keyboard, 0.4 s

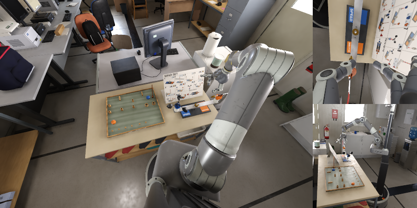R 462 668 591, -9 99 7, -33 -10 94, 48, tips 0 -37 175, 30 125 157, 0 34 178, -30 125 157. Base. Camera 926, 0 85 53, 100 0 0

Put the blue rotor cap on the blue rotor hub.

> a94 r9 w11 i1 q4 l2
